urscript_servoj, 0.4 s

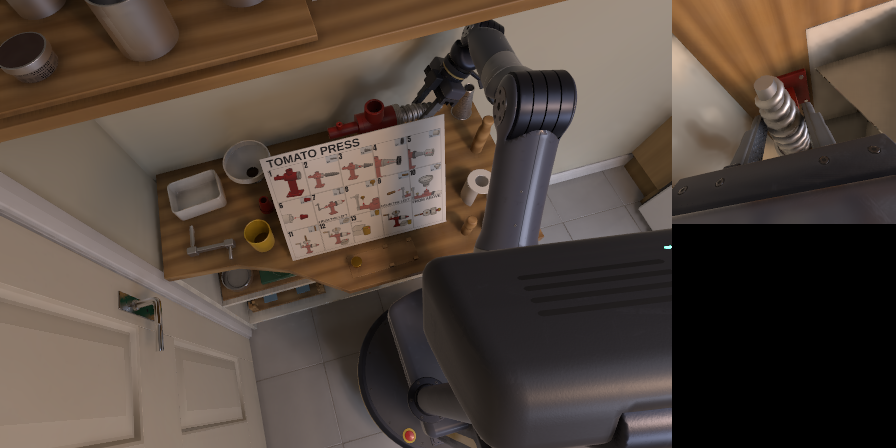R joints 16 47 62 29 81 -114, 591 -46 161, 0 50 -87, -100 0 0, 44. Torso joints 570. Base. Camera -21 281 974, 41 -4 -91, -25 -97 -7
servoj([0.2871, 0.8210, 1.0894, 0.5022, 1.4118, -1.9813])
rq_move(153)
set_torso([0.570])
set_base([0.000, 0.000, 0.0000])

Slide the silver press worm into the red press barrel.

servoj([0.2358, 0.7995, 1.1222, 0.5130, 1.3812, -1.9428])
rq_move(177)
set_base([0.000, 0.000, 0.0001])
